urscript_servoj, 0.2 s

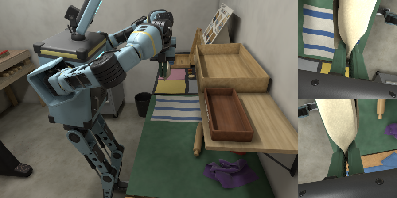R joints 120 27 -86 87 107 -103 -27, 469 -128 442, -1 0 -100, 100 -1 0, 5. L joints 119 16 -85 80 106 -103 -25, 471 53 441, 0 1 -100, -100 3 0, 7. Torso joints 506. Base. Camera 550 -988 833, -16 84 -52, 99 13 -8
servoj([2.0890, 0.4763, -1.5051, 1.5208, 1.8676, -1.8034, -0.4709]) # right
rq_move(242) # right
servoj([2.0733, 0.2735, -1.4815, 1.3942, 1.8422, -1.7997, -0.4378]) # left
rq_move(239) # left
set_torso([0.506])
set_base([0.000, 0.000, 0.0000])

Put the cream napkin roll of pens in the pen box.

servoj([2.0888, 0.4757, -1.5051, 1.5194, 1.8676, -1.8036, -0.4717]) # right
rq_move(245) # right
servoj([2.0731, 0.2734, -1.4815, 1.3930, 1.8422, -1.8000, -0.4389]) # left
rq_move(242) # left
set_base([0.002, -0.004, 0.0000])
